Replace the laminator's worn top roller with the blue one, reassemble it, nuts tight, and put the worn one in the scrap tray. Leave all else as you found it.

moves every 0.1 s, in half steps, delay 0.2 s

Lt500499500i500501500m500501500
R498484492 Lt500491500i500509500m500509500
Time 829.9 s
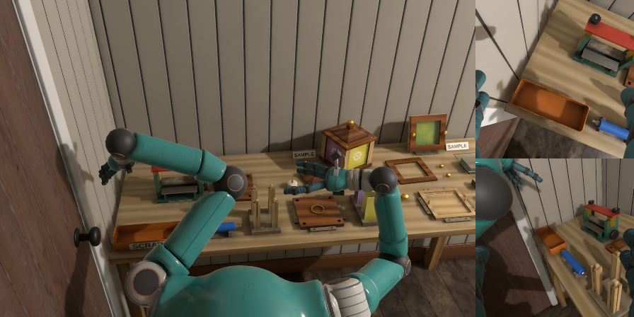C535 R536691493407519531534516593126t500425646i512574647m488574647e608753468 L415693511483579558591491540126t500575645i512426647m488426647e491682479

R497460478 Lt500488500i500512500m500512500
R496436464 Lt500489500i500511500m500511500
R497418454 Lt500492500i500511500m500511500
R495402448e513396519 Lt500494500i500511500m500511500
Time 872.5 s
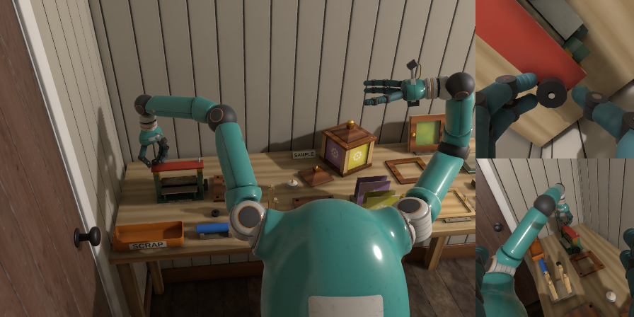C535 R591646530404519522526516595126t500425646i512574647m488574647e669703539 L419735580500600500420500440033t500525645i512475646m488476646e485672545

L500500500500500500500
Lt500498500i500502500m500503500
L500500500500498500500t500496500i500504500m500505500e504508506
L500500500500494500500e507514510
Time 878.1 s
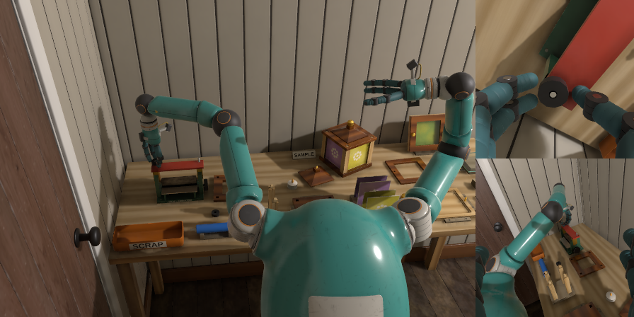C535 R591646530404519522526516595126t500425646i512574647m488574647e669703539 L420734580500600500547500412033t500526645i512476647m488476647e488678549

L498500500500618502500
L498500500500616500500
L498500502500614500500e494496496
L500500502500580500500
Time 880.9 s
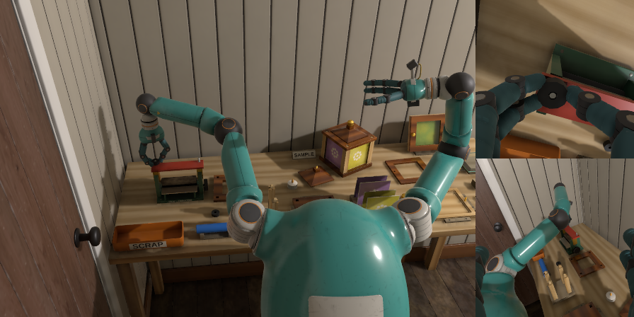C535 R591646530405519522526516595126t500425646i512574647m488574647e669703539 L420734581500600500589500545019t500518644i512483646m488481646e489689554

L498498500500382498500
L498498500500382500500
L500496500500380500500t500484493i500513495e500508502
L498498500500380500500t500489496i500509497m500510497
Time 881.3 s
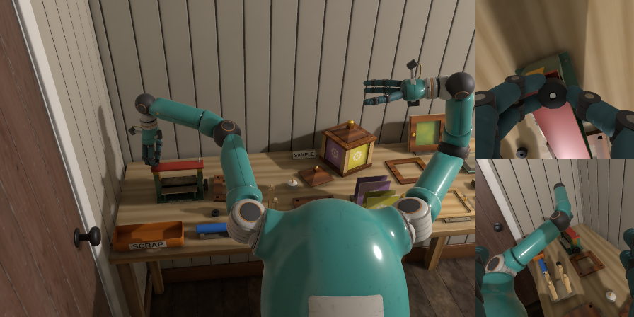C535 R591646530405519523526516595126t500425646i512574647m488574647e669703539 L420734581500600500511500599019t500518644i512483646m488481646e488693556

L498498500502382500500
L500496500502382500500t500488495i500510496m500511496e500508502
L500498500500416500500t500487495
L500498502500464500500t500485494i500512496m500513496
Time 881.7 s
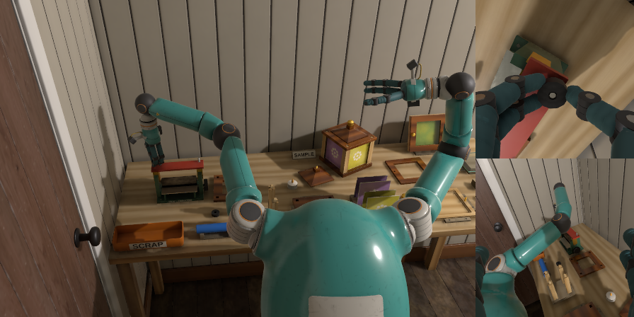C535 R591646530404519522526516595126t500425646i512574647m488574647e669703539 L419734581500600500438500578019t500518645i512483646m488481646e487695556

Lt500483493i500513495m500514495
Li500514495
Lt500485494i500512495m500513495
Lt500493497i500506498m500506498
L500498502500506500500t500501500i500499500m500499500
L500498502500518500500t500502500i500498500m500498500
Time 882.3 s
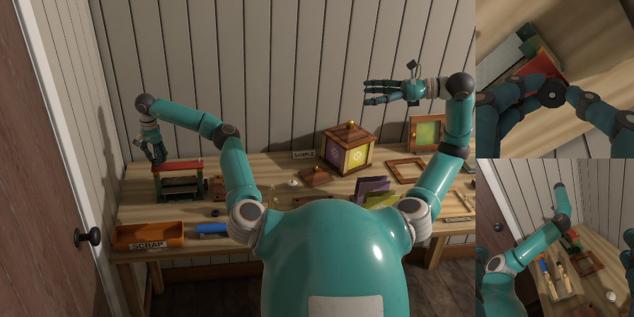C535 R591646530405519523526516595126t500425646i512574647m488574647e669703539 L419734581500600500419500559019t500518645i512483646m488481646e487696556

L502498502500532500500t500503500i500498500m500498500
L502500500500562500500t500504500i500497500m500497500e504476494
L502500500500594500500i500497500m500497500e507464490
L502500500500612500500
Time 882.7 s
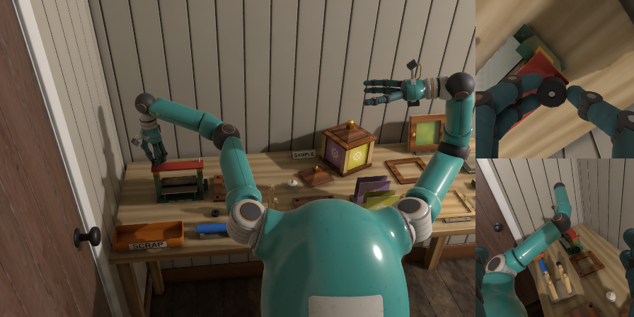C535 R591646530405519523526516595126t500425646i512574647m488574647e669703539 L420734581500600500431500572025t500521645i512479647m488478647e487694556

L502500500500618500500t500501500i500498500e502482494
L502502500500620502500t500502501i500498500
L502500500500620502500e504482494
L502500500500618500500
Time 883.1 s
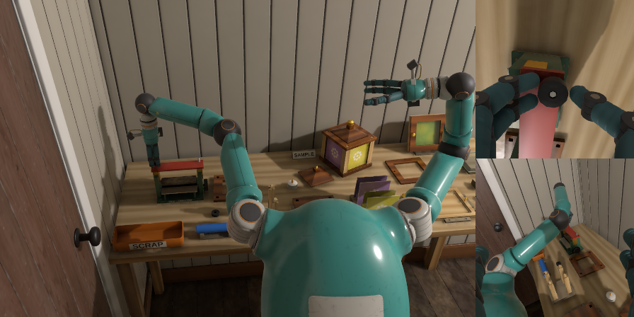C535 R591646530405519523526516595126t500425646i512574647m488574647e669703539 L420734581500600500496500600030t500523645i512477647m488476647e488690555

L500498498500618500500t500501500e501478490
L500500498500620502500
L502500498500620502500e502480492
L502500498498618502500
